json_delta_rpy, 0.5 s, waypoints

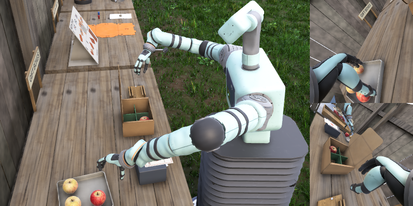R 488 -370 181, 15 21 -97, 55 79 26, 40, tips 13 13 104, 17 66 106, 3 66 105. L 567 271 110, 20 -6 -98, -89 40 -20, 73, tips 12 4 104, 18 -82 106, 3 -82 105. Base. Camera 399 1135 1008, 1 -83 -56, -100 -2 1

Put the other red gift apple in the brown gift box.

{"right": {"position": {"x": 0.2, "y": 0.2, "z": 0.0}, "thumb": {"thumb_x": 0.1, "thumb_y": -0.1, "thumb_z": 0.0}, "index": {"index_x": 0.0, "index_y": 0.2, "index_z": 0.0}, "middle": {"middle_x": 0.0, "middle_y": 0.1, "middle_z": 0.0}}, "left": {"position": {"x": 36.5, "y": 69.4, "z": -13.6}, "rotation": {"roll": 0.4, "pitch": -0.7, "yaw": 4.6}, "thumb": {"thumb_x": 0.1, "thumb_y": 0.0, "thumb_z": 0.0}, "index": {"index_x": -0.1, "index_y": -0.4, "index_z": -0.8}, "middle": {"middle_x": 0.0, "middle_y": -0.2, "middle_z": 0.0}}, "base": {"forward": 0.1, "left": 0.2, "turn_left": 0.0}}
